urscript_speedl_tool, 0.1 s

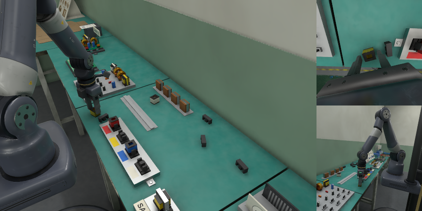R -301 585 822, 0 100 0, 75 0 -66, 48. Base. Camera 618, -3 58 82, 100 5 0

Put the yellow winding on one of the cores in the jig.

speedl(in_tool([0.002, 0.006, 0.013, 0.00, 0.00, 0.00]), a=5)
rq_move(145)
set_base([0.000, 0.000, 0.00])
